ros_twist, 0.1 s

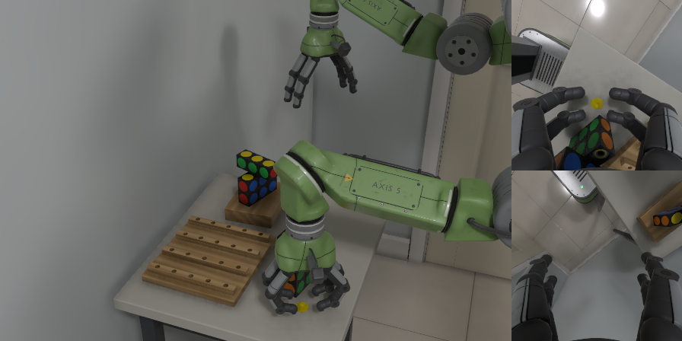R 460 -260 966, 0 0 -100, 65 76 0, 126, tips 18 -74 147, 18 74 147, -18 74 147, -18 -74 147. L 352 226 805, -2 3 -100, 89 46 -1, 30, tips 18 23 130, 18 -23 130, -18 -23 131, -18 23 131. Base. Camera 156 949 1518, 31 -80 -52, -94 -35 -2

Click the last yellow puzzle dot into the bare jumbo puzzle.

right_twist: {linear: {x: 0.000, y: 0.000, z: 0.000}, angular: {x: 0.00, y: 0.00, z: 0.00}}
right_gripper: {position: 0.126}
right_thumb: {thumb_x: 0.000, thumb_y: 0.000, thumb_z: 0.000}
right_index: {index_x: 0.000, index_y: 0.000, index_z: 0.000}
right_middle: {middle_x: 0.000, middle_y: 0.000, middle_z: 0.000}
right_ring: {ring_x: 0.000, ring_y: 0.000, ring_z: 0.000}
left_twist: {linear: {x: 0.006, y: 0.002, z: -0.008}, angular: {x: 0.00, y: 0.01, z: -0.44}}
left_gripper: {position: 0.030}
left_thumb: {thumb_x: 0.000, thumb_y: 0.000, thumb_z: 0.000}
left_index: {index_x: 0.000, index_y: 0.000, index_z: 0.000}
left_middle: {middle_x: 0.000, middle_y: 0.000, middle_z: 0.000}
left_ring: {ring_x: 0.000, ring_y: 0.000, ring_z: 0.000}
cmd_vel: {linear: {x: 0.000, y: 0.000}, angular: {z: 0.00}}
